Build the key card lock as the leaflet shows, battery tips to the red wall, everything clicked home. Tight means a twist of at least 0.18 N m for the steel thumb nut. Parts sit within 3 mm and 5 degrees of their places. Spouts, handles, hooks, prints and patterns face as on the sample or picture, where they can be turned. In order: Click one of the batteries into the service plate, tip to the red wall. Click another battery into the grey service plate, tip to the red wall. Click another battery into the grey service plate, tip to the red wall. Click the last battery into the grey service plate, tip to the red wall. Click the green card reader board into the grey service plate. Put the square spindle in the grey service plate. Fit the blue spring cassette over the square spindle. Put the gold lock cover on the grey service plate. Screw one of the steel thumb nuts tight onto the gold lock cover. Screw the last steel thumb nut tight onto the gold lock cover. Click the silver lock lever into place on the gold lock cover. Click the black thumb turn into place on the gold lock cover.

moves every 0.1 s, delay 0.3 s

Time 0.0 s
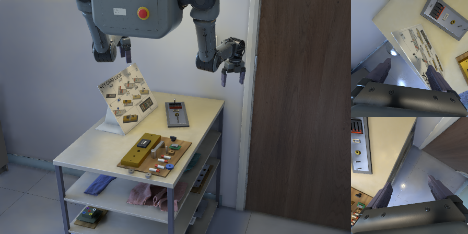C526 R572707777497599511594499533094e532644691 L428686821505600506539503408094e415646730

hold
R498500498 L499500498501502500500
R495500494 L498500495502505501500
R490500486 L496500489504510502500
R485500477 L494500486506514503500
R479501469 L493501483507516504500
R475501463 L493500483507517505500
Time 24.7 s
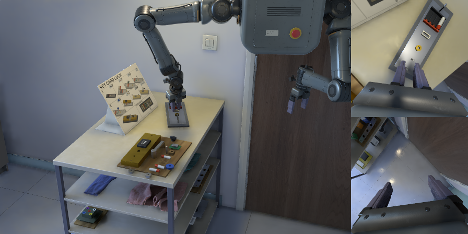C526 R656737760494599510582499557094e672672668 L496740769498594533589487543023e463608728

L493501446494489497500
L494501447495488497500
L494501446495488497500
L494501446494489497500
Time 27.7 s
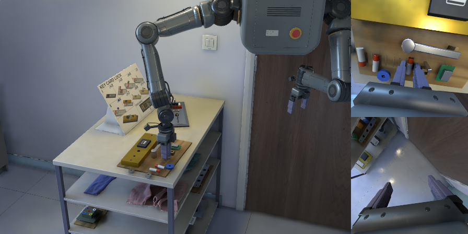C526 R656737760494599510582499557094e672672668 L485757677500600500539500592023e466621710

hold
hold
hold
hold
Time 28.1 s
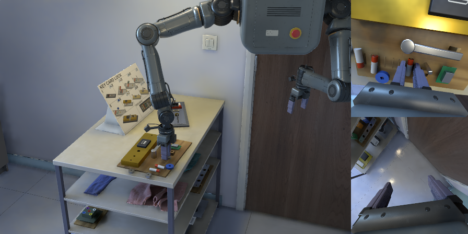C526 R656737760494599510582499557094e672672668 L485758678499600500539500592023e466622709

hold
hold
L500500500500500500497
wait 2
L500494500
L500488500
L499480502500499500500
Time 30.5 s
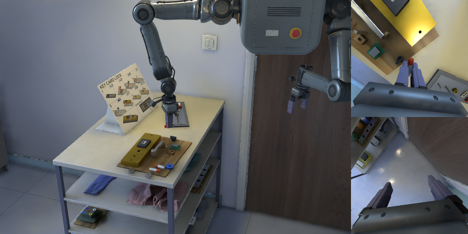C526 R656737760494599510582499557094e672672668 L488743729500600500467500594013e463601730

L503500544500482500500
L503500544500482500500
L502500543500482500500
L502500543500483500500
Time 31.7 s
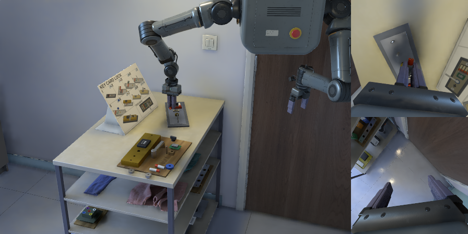C526 R656737760494599510582499557094e672672668 L492743789500600500407500536013e470631735

L502506542500483501500
L503512536500485500500
L502516529500488500500
L501516516500493501500
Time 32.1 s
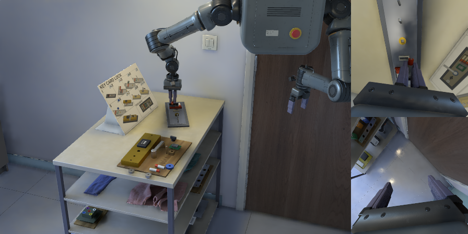C526 R656737760494599510582499557094e673672668 L493744806500600500401500513013e477639744

L500513506500497501500
L499509501
L499504501
hold
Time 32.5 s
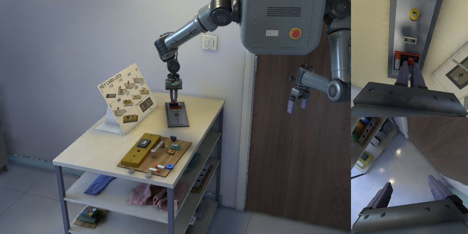C526 R656737761494599510582499557094e673672668 L494750819500600499400500495013e486647754

hold
hold
hold
L500500500
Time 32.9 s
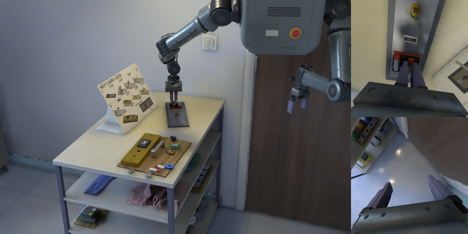C526 R656737760494599510582499557094e672672668 L494752819500600499400500494013e488648755

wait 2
L501503500500500499500
L501505499
L501506499
L500505500500500500507
hold
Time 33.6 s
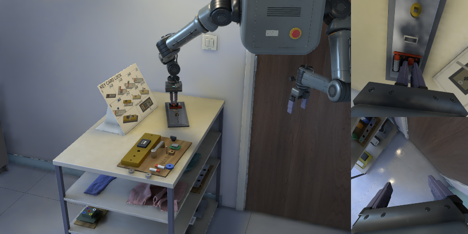C526 R656737760494599510582499557094e672672668 L494753819500600499400500494013e488648755

L500501500
hold
hold
hold
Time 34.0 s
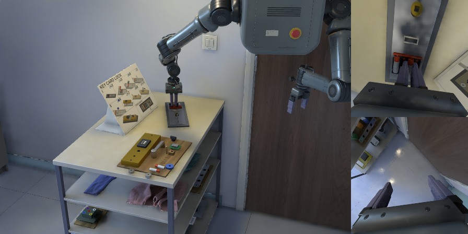C526 R656737760494599510582499557094e672672668 L494754819501600499400501494013e489649755

L500499500
L500496500
L500494500
L499493500
L500493500
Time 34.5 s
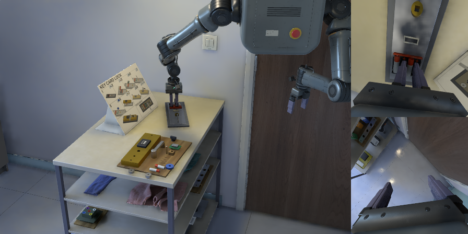C526 R656737760494599510582499557094e672672668 L495754819501600499400501494020e489649755

L500495500
hold
hold
L500500500500500500481
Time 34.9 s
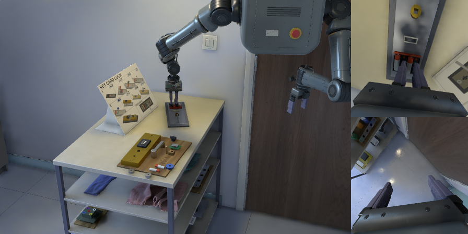C526 R656737760494599510582499557094e672672668 L494751819500600499400500494020e487648755

hold
hold
hold
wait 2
L500501500
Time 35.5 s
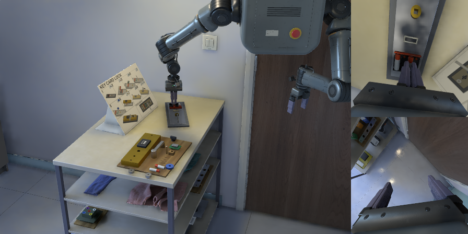C526 R656737760494599510582499557094e672672668 L494751819500600499400500494000e487648754

L500503500
L500505500
L501506500
L501507500
L502507499
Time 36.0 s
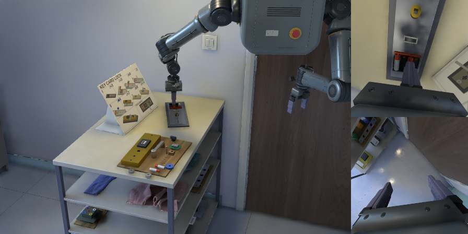C526 R656737760494599510582499557094e672672668 L494752819500600499400500494000e487648755

L502506499
hold
hold
L502501499
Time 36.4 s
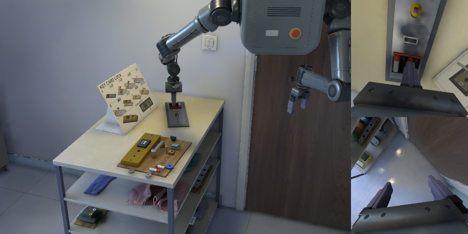C526 R656737760494599510582499557094e672672668 L494753819500600499400500494000e488649755

L501494497
L500483490499501500500
L497475481499502501540
L495478466497503502540
L496485453496504502540
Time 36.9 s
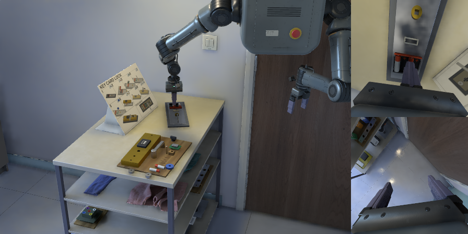C526 R656737760494599510582499557094e672672668 L495751818501600499400500494000e487648754

L496492448496505501540
L494496447495506501540
L494498448495506502540
L495500447495505502532
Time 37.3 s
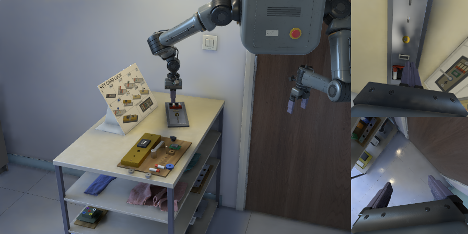C526 R656737760494599510582499557094e672672668 L493743802497600495400497499008e478641744

L495501447495505501500
L495500447495505501500
L495499448495505501500
L495500447495505501500
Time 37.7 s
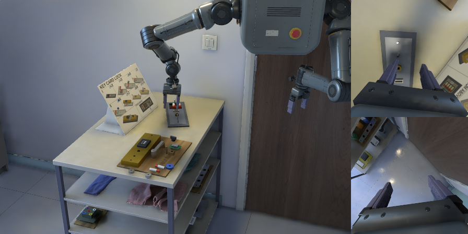C526 R656737760494599510582499557094e672672668 L490742778494599488400495508061e470631734

L494500447495505501500
L494500447495505501500
L495500448495505501500
L495500448495506501500
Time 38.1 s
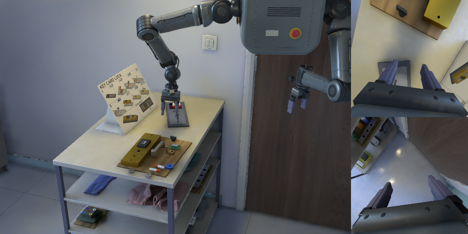C526 R656737760494599510582499557094e672672668 L488742755491598482402494517061e465619729

L495499447495506501500
L495499447495505501500
L494500447495505501500
L494500448495505501500
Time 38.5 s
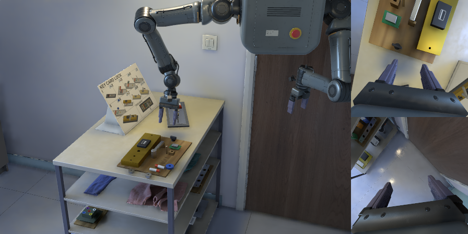C526 R656737760494599510582499557094e672672668 L485742731487596475404493525061e463610728

L495499448495505501500
L495499447495505501500
L495500447495505501500
L495500447495505500500
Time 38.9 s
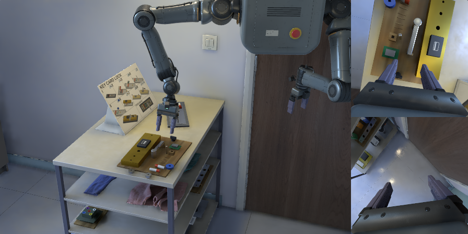C526 R656737760494599510582499557094e672672668 L482742708483594469406494533061e463606728

L495500448495504500500
L494500448494504501500
L495502448494505500500
L496506450495505500500
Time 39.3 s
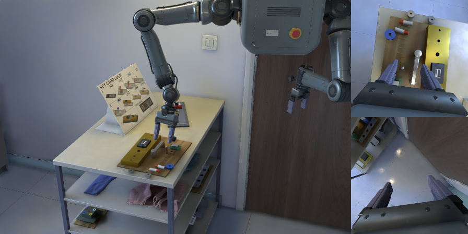C526 R656737760494599510582499557094e672672668 L480742684480591463409496541061e463608724

L496510456496504500500
L497514466497503500500
L498515481498502500500
L499512493
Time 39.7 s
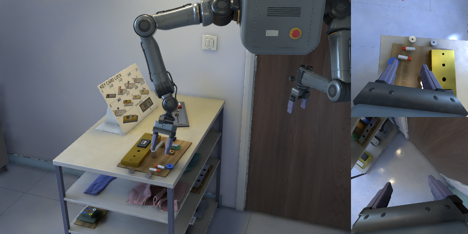C526 R656737760494599510582499557094e672672668 L478744662477587458412499547061e464614717

L500508499
L500505500
hold
hold
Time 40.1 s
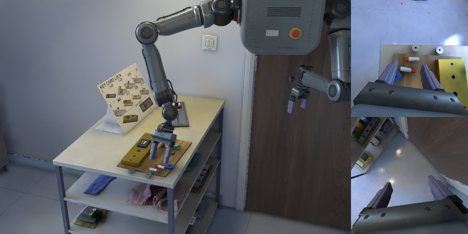C526 R656737760494599510582499557094e672672668 L477749654476586456413501549061e466620711

hold
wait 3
L499503500499500501500
L499506500
L501510501
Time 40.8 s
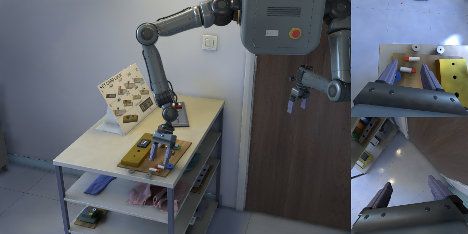C526 R656737760494599510582499557094e672672668 L477750654476586456413501549061e466621710

L501512501
L500510500
L500507500
L500504500
